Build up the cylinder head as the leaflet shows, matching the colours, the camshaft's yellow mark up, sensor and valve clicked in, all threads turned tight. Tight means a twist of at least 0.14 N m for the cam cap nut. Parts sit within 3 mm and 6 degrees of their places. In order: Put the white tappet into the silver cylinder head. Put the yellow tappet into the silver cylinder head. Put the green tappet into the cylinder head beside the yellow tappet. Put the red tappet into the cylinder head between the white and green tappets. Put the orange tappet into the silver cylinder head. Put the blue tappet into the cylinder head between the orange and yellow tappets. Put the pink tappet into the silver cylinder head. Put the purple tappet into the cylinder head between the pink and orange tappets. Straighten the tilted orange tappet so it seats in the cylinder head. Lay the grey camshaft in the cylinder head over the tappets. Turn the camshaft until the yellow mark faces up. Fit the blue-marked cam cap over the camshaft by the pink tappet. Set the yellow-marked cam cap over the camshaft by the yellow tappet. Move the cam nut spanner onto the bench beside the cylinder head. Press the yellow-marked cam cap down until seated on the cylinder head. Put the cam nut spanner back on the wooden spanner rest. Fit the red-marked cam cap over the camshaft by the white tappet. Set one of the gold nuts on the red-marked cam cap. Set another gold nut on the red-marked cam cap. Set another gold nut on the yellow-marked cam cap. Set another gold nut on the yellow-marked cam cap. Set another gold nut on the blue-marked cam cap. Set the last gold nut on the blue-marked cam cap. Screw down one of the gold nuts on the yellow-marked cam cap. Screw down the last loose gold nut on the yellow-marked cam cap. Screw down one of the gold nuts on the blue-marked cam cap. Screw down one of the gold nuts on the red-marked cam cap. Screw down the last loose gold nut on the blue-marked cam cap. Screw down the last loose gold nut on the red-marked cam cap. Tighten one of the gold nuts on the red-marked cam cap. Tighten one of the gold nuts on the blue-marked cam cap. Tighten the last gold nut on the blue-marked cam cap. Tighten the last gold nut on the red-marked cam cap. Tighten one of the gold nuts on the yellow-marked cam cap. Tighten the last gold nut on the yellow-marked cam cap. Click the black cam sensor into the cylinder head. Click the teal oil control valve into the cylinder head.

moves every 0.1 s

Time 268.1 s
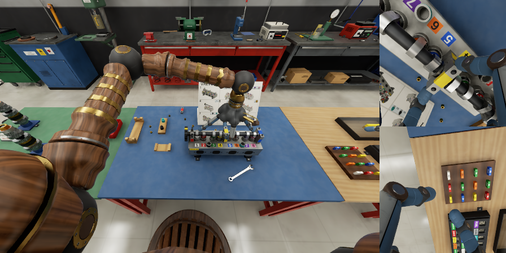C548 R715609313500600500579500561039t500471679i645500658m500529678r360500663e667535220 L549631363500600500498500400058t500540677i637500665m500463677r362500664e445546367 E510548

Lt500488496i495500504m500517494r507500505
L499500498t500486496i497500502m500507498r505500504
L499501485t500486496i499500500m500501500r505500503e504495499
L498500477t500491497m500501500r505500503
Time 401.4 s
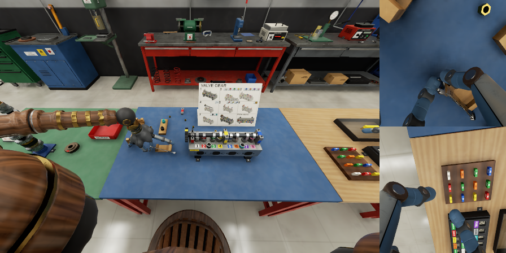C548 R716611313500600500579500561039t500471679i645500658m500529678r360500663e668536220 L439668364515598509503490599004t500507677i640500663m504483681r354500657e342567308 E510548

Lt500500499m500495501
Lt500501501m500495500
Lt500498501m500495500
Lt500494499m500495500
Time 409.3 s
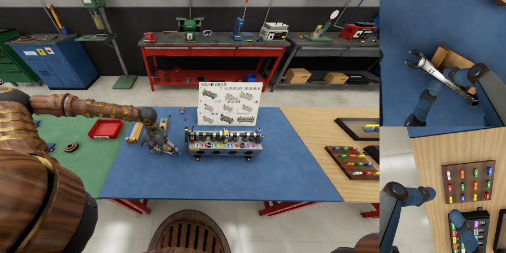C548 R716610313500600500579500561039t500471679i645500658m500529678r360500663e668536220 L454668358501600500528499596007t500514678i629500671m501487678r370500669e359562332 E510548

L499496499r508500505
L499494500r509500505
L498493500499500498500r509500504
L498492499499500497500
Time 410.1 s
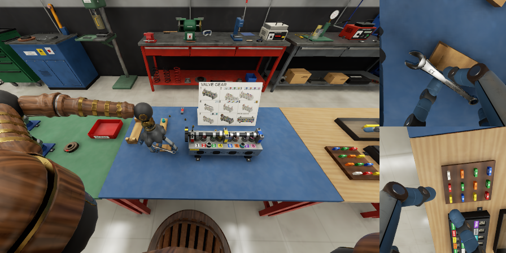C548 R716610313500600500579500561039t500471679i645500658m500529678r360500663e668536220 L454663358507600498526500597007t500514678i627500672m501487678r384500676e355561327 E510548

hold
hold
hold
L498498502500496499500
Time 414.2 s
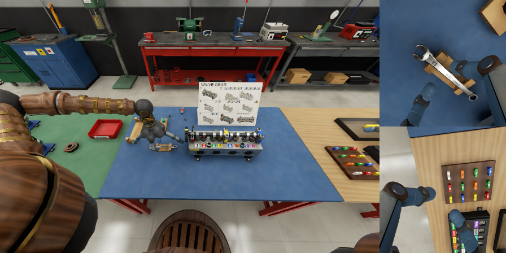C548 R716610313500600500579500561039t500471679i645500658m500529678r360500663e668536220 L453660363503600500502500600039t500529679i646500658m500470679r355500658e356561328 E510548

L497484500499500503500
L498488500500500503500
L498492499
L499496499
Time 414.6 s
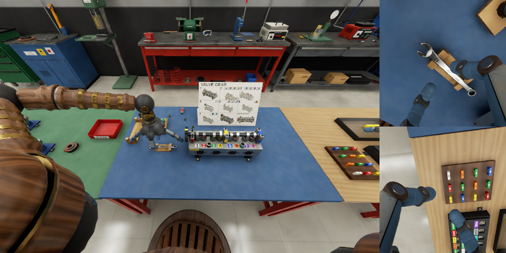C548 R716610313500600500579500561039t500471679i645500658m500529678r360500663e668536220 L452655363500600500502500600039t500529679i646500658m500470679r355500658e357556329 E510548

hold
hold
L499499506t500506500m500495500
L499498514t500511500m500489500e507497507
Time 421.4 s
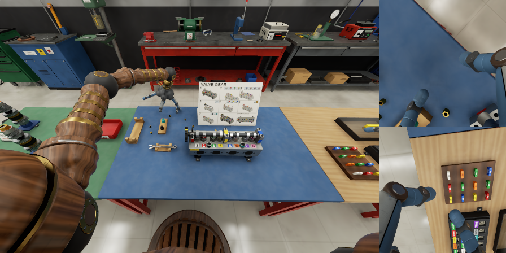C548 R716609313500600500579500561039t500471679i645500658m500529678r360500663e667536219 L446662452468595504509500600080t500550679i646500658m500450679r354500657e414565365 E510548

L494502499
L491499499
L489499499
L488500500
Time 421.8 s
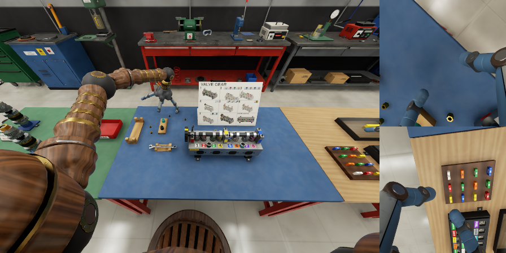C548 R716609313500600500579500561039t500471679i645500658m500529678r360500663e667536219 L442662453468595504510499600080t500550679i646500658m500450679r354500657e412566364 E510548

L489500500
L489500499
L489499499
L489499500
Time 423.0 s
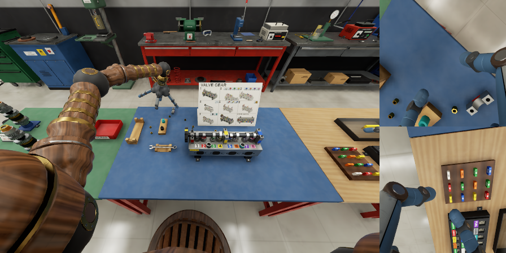C548 R716610313500600500579500561039t500471679i645500658m500529678r360500663e667536219 L442654453473596503509499600080t500550679i646500658m500450679r354500657e408562363 E510548

L545491493498499483500e503507501
L545499495499499483500e504512502
L538506496499499486500e505514501
L527508496499500489500e506513503
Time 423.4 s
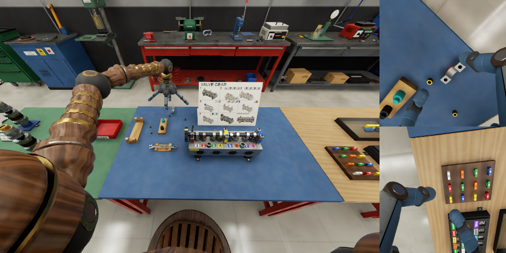C548 R716610313500600500579500561039t500471679i645500658m500529678r360500663e667536219 L461654450495600501508500600080t500550679i646500658m500450679r354500657e408565363 E510548

L518506497499500492500
L508504498
hold
hold
hold
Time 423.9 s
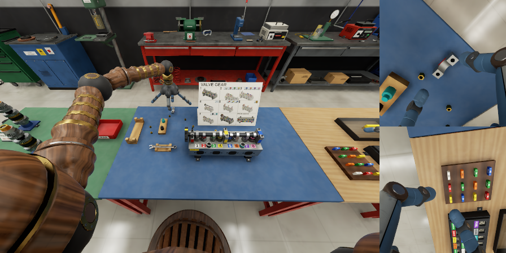C548 R716610313500600500579500561039t500471679i645500658m500529678r360500663e667536219 L465655450500600500508500600080t500550679i646500658m500450679r354500657e408567363 E510548

L500499499500499497500
L501499499500498495500
L501499499500497494500
L501499499500497494500
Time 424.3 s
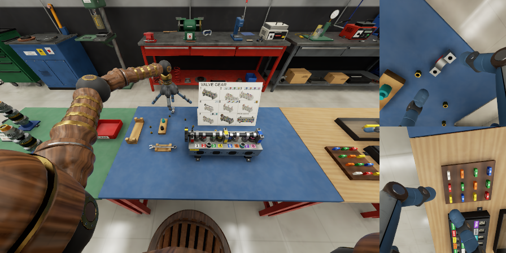C548 R716610313500600500579500561039t500471679i645500658m500529678r360500663e667536219 L466655450507600500505500600080t500550679i646500658m500450679r354500657e406569362 E510548

hold
hold
hold
hold
Li503500496r498500497
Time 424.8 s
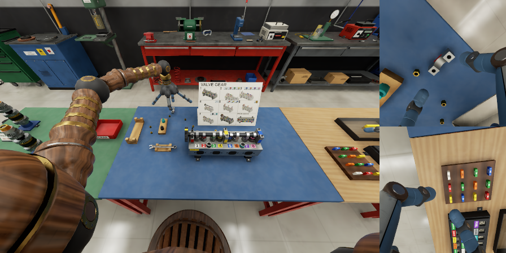C548 R716610313500600500579500561039t500471679i645500658m500529678r360500663e667536219 L467655450508600500504500600080t500550679i646500658m500450679r354500657e405569362 E510548

Lr514500511
Li501500498r518500513
Li496500503r518500513
Li494500504r519500511
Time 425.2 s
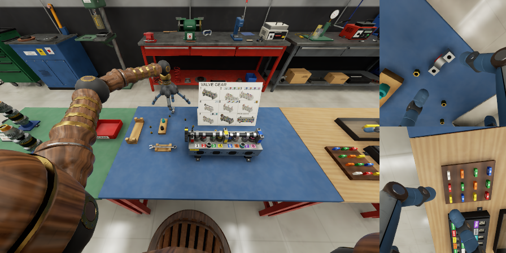C548 R716610313500600500579500561039t500471679i645500658m500529678r360500663e667536219 L467655450508600500504500600080t500550679i646500657m500450679r370500669e405569362 E510548

Lr519500510
Lr520500509
Lr520500508
Lr521500507
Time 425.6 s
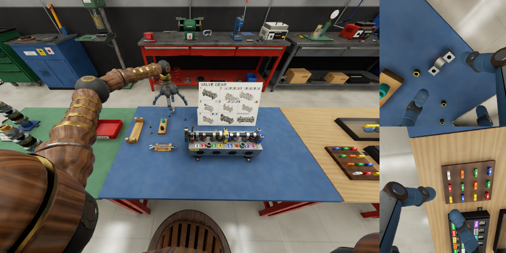C548 R716610313500600500579500561039t500471679i645500658m500529678r360500663e667536219 L467655450508600500504500600080t500550679i640500660m500450679r393500680e405569362 E510548

Lr521500505
Lr521500504
Lr521500503
Lr494500496
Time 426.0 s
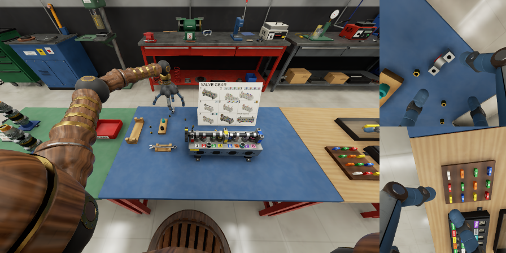C548 R716610313500600500579500561039t500471679i645500658m500529678r360500663e667536219 L467655450508600500504500600080t500550679i640500660m500450679r418500686e405569362 E510548

Lr516500500
Lr521500500
Lr521500500
Lr521500498
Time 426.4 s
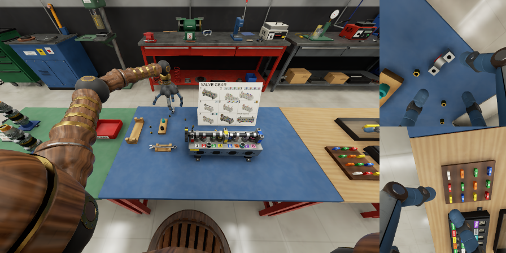C548 R716610313500600500579500561039t500471679i645500658m500529678r360500663e667536219 L467655450508600500504500600080t500550679i640500660m500450679r436500686e405569362 E510548

Lr521500497
Lr520500496
Lr520500495
Lr519500494
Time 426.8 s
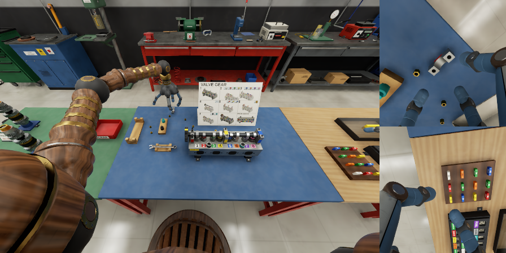C548 R716610313500600500579500561039t500471679i645500658m500529678r360500663e667536219 L467655450508600500504500600080t500550679i640500660m500450679r459500681e405569362 E510548

Lr519500493
Lr518500492
Lr518500491
Lr517500490
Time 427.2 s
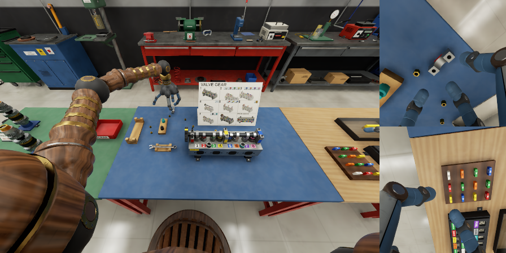C548 R716610313500600500579500561039t500471679i645500658m500529678r360500663e667536219 L467655450508600500504500600080t500550679i640500660m500450679r482500672e405569362 E510548

Lr509500500
Lr514500490
Lr515500488
Lr515500488
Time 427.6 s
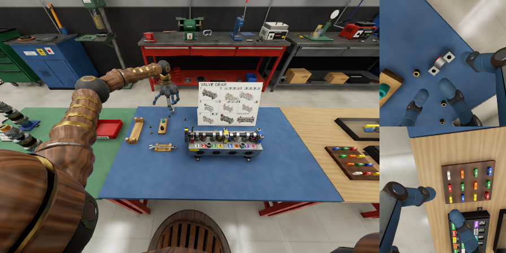C548 R716610313500600500579500561039t500471679i645500658m500529678r360500663e667536219 L467655450508600500504500600080t500550679i640500660m500450679r500500662e405569362 E510548

Lr514500486
Lr513500486
Lr512500485
Lr511500485
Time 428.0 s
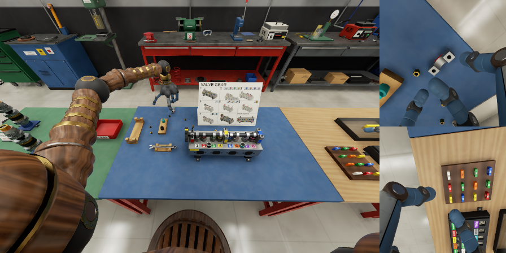C548 R716610313500600500579500561039t500471679i645500658m500529678r360500663e667536219 L467655450508600500504500600080t500550679i640500660m500450679r516500646e405569362 E510548

Lr510500484
Lr508500485
Lr505500488
Lr502500490
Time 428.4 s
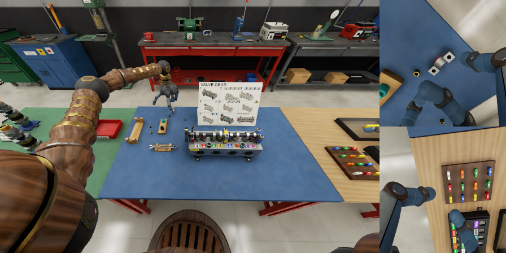C548 R716610313500600500579500561039t500471679i645500658m500529678r360500663e667536219 L467655450508600500504500600080t500550679i640500660m500450679r526500628e405569362 E510548

Lr501500492
L499500499r500500496
L500504498r500500496
L500509498r500500497
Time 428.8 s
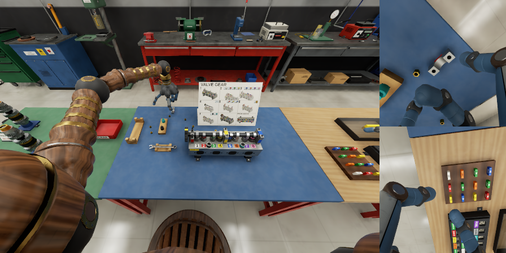C548 R716610313500600500579500561039t500471679i645500658m500529678r360500663e667536219 L467656450508600500504500600080t500550679i640500660m500450679r527500620e405570362 E510548

L499514498r500500497
L499518498500500499500r500500497
L499521499r500500497
L499520499r499500497
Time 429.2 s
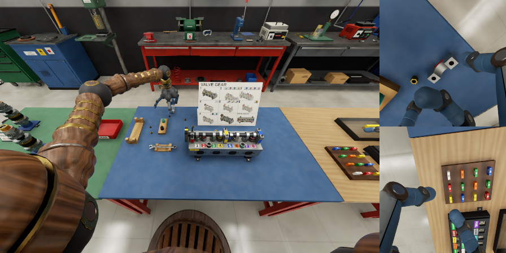C548 R716610313500600500579500561039t500471679i645500658m500529678r360500663e667536219 L467664450509600500504500600080t500550679i640500660m500450679r527500616e406575362 E510548

L500516498r499500497
L499511499
hold
L499501499
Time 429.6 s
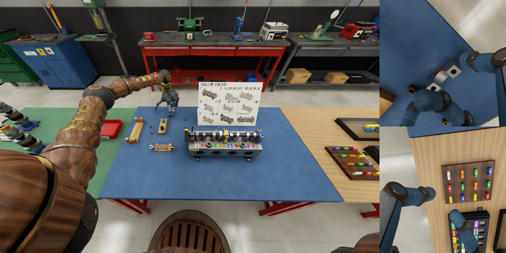C548 R716610313500600500579500561039t500471679i645500658m500529678r360500663e667536219 L467669449509600500504500600080t500550679i640500660m500450679r526500613e406578362 E510548

hold
hold
Lt500493501m500504501
Lt500495502
Lt500495502m500504501
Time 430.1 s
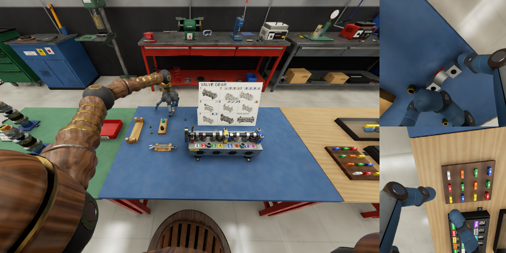C548 R716610313500600500579500561039t500471679i645500658m500529678r360500663e667536219 L467669449509600500504500600073t500546680i640500660m500452680r526500613e406578362 E510548

Lt500494501m500504501
Lt500493501m500504501
Lt500492500m500504501
Lt500490498m500505500
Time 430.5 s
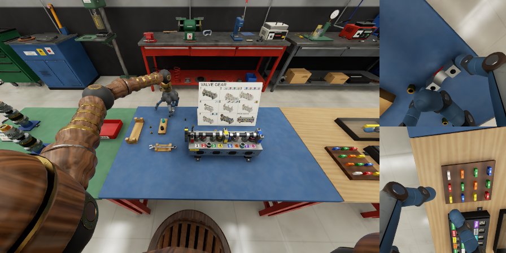C548 R716610313500600500579500561039t500471679i645500658m500529678r360500663e667536219 L467669450509600500504499600064t500541682i640500660m500457681r526500613e406578362 E510548

Lt500486496m500506500
Lt500483493
Lt500483493
Lt500483492
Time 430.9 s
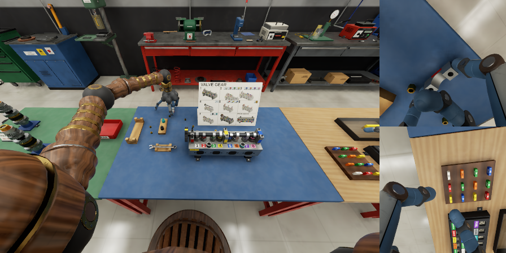C548 R716610313500600500579500561039t500471679i645500658m500529678r360500663e667536219 L467669450509600500504500600058t500533680i640500660m500455682r526500613e406578362 E510548

Lt500483492
L499501498t500483492
L499495498t500485493m500510498
L498488498500500501500
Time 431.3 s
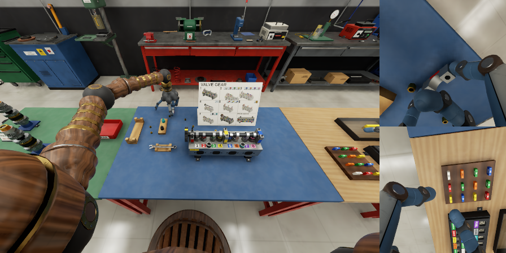C548 R716610313500600500579500561039t500471679i645500658m500529678r360500663e667536219 L467668449509600499504500600058t500527677i640500660m500449684r526500613e406578362 E510548

L492480498500500505500
L484475497501500511500
Re501502504 L475477496501500517500e510474505
L467482496500500522500e516475506
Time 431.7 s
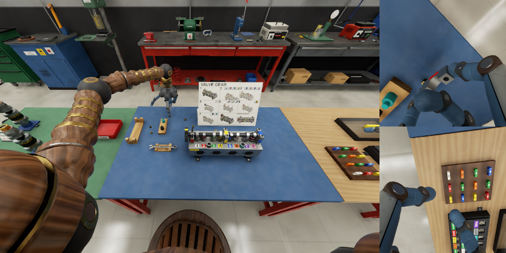C548 R716610313500600500579500561039t500471679i645500658m500529678r360500663e667536219 L460659449494600501504500600058t500526677i640500660m500448684r526500613e407569363 E510548

L463488496500500525500e522480507
L461493496501500527500
L460498496501500529500
L460501496501500529500
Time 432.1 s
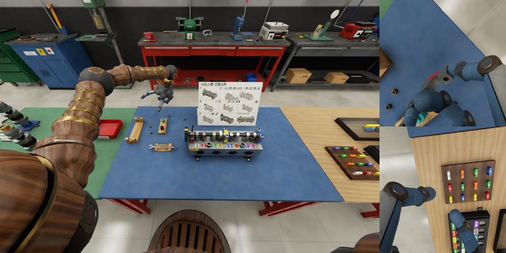C548 R716610313500600500579500561039t500471679i645500658m500529678r360500663e667536219 L442655447456590502504500600058t500526677i640500660m500448684r526500613e413562365 E510548

L460505496501500528500
L461509497500500526500e526514506
L465514498500500521500e525517505
L472517499501500516500
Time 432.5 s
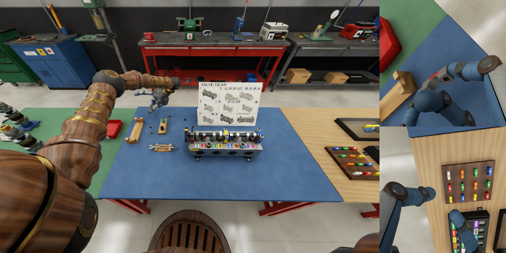C548 R716610313500600500579500561039t500471679i645500658m500529678r360500663e667536219 L425659447427568503504500600058t500526677i640500660m500448684r526500613e422566367 E510548

L484517498501500510500
L494514498
L499508499
hold
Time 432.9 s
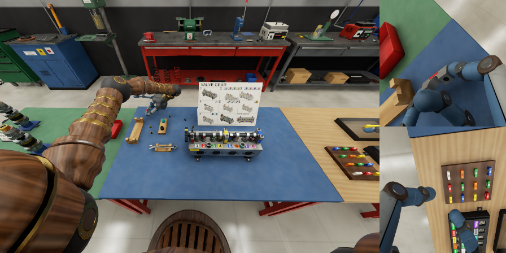C548 R716610313500600500579500561039t500471679i645500658m500529678r360500663e667536219 L421665447421562503504500600058t500526677i640500660m500448684r526500613e425572367 E510548

hold
hold
Re500506505 L498503499
L498506498
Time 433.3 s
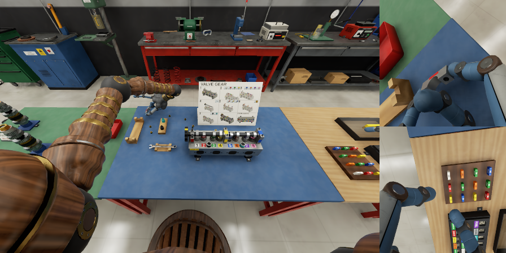C548 R716608313500600500579500561039t500471679i645500658m500529678r360500663e667535219 L421664447421562503504500600058t500526677i640500660m500448684r526500613e425570367 E510548

L499508498
L499507499
L499509498499500500500
L499507498
